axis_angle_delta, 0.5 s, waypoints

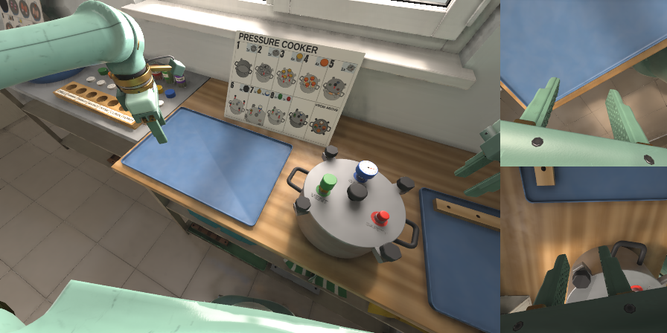R 421 -393 982, -1 2 -100, -100 5 1, 36. L 485 280 974, 1 -1 -100, -90 -44 -1, 56. Base. Head 8 54. Camera 158 10 1315, 58 8 -81, 14 -99 0

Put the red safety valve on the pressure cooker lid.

right position: 0.0 -0.2 -0.6; rotation: -0.71 -0.70 -0.03 0.4
left position: 0.1 0.0 0.0
base: 0.0 0.0 0.0
